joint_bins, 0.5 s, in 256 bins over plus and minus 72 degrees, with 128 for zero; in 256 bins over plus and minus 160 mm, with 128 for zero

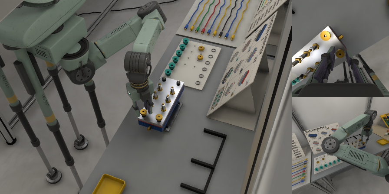R joints -63 106 63 128 61 100 138, 549 -33 970, 0 0 -100, -50 -87 0, 32. Torso joints 605. Base. Camera 1073 -720 2029, -39 53 -75, 85 52 -8

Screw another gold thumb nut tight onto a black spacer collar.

123 137 131 128 124 119 29 68 128 128 128 128
